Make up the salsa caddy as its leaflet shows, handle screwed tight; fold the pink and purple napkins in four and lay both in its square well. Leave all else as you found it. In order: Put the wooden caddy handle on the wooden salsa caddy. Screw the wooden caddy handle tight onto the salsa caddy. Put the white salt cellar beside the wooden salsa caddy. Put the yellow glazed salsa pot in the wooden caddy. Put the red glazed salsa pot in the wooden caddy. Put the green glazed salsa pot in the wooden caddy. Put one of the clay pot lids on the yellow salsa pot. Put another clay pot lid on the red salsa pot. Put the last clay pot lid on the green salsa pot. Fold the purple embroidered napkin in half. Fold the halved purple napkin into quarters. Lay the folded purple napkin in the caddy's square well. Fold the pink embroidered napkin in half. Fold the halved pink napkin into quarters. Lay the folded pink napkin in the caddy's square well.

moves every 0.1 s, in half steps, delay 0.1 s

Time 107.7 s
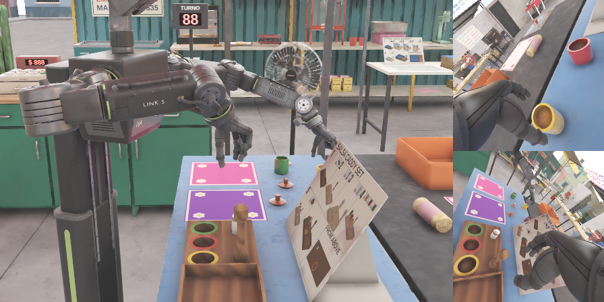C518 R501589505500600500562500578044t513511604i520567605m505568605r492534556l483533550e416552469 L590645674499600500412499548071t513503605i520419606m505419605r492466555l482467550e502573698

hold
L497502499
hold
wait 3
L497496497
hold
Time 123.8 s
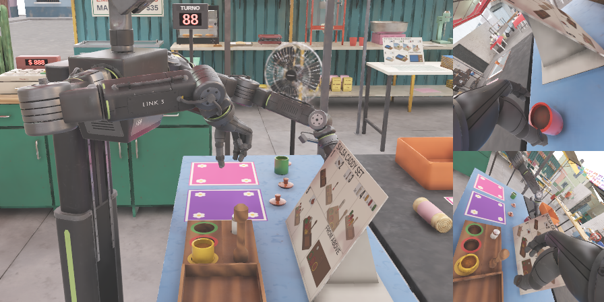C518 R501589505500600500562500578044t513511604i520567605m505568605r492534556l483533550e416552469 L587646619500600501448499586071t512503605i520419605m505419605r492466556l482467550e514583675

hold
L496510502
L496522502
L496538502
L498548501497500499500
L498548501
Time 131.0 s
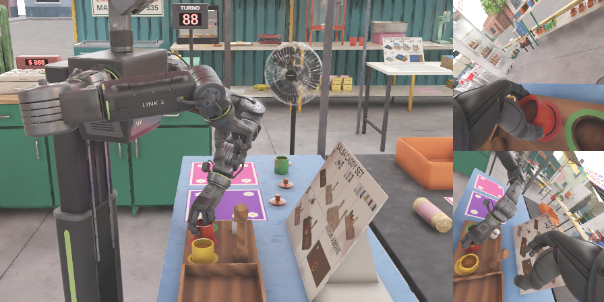C518 R501589505500600500562500578044t513511604i520567605m505568605r492534556l483533550e416552469 L484650544500600500563500578049t512493605i520431605m505431605r491464547l482465543e516594632

L497512503
L497512503
L499512503
L499510503
L499508503
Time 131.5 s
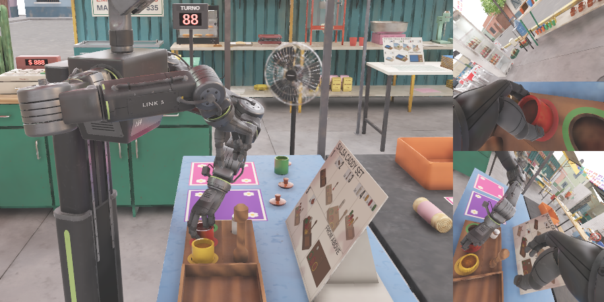C518 R501589505500600500562500578044t513511604i520567605m505568605r492534556l483533550e416552469 L484653544500600500563500578049t512493605i520431605m505431605r491464547l482465543e515595632

hold
L499502503
hold
hold
L499498503
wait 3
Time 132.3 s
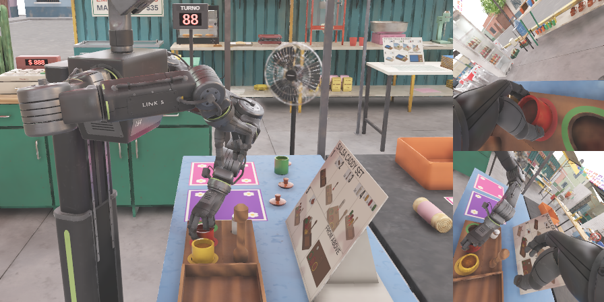C518 R501589505500600500563500578044t513511604i520567605m505568605r492534556l483533550e416552469 L484654544500600500563500578049t512493605i520431605m505431605r491464547l482465543e515596632

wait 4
Lt502485498i499508499m501506499
Lt501496500i500502500m500502500
Lt500501500i500499500m500499500
Lt499501500i500499500m500499500
Lt499501500i500498500m500498500
Lt500502500i500498500m500498500
Lt500506500i500492500m500492500r500500501l500500501
Lr500502503
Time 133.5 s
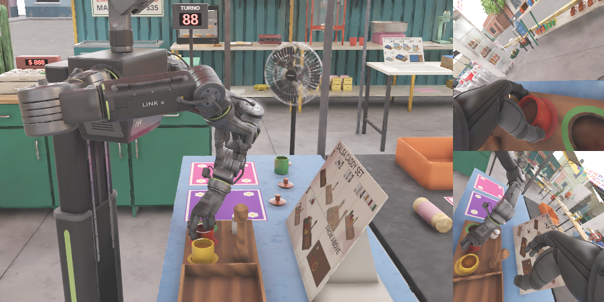C518 R501589505500600500562500578044t513511604i520567605m505568605r492534556l483533550e416552469 L484654544500600500563500578055t512496605i521428605m505428605r491464547l482465543e515596632

Lt500503500i499495500r500503504l500502505
Lr500500504l500501503
L499496503r500500503
L499484503l501500501
L499466503r500500502
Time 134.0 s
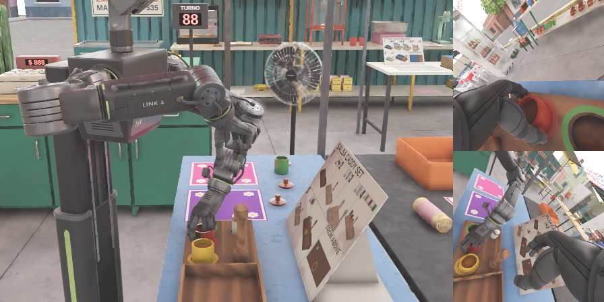C518 R501589505500600500562500578044t513511604i520567605m505568605r492534556l483533550e416552469 L484654544500600500563500578066t512500605i520421605m505421605r491466552l481466547e515596632

L501438506l500500501
L508418514498496501500r500500502l500500501
L529418537500488500500l500501502
L551436563500478500500
L572464584501470502500
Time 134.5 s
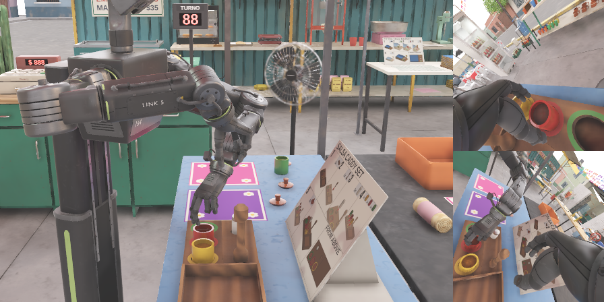C518 R501589505500600500562500578044t513511604i520567605m505568605r492534556l483533550e416552469 L486641547501600500560500580066t512500605i520421605m505421605r492466555l482467549e518590635

L583486595501466502500e506478615
L588500601501464502500e497480619
L589504603500464500500
L589506603500464500500
L589506603500464500500
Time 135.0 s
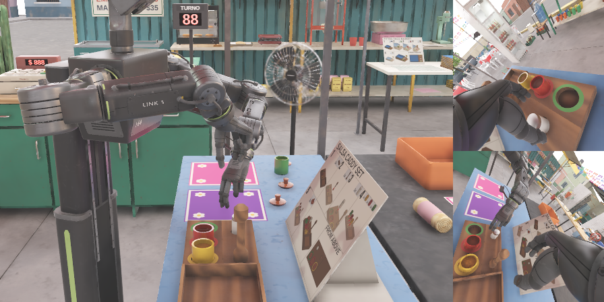C518 R501589505500600500562500578044t513511604i520567605m505568605r492534556l483533550e416552469 L504638566500600499538501592066t512500605i520421605m505421605r491466555l482468550e519585658

L589506603502464499500
L589508603502464499500
L589508603502464499500
L585510600500464500500e465478574
L577516591500468500500
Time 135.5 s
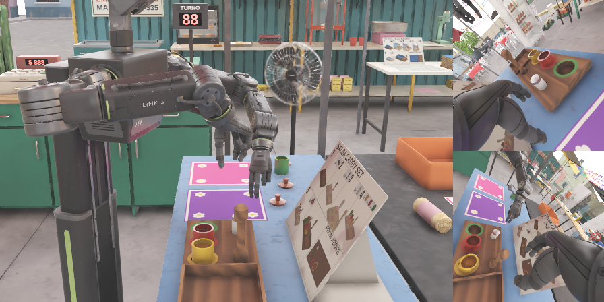C518 R501589505500600500562500578044t513511604i520567605m505568605r492534556l483533550e416552469 L523640587500600500513500599066t512500605i520421605m505421605r491466555l482468550e513582679

L563526575500474500500
L541534550502482499500
L522538525
L508526509
hold
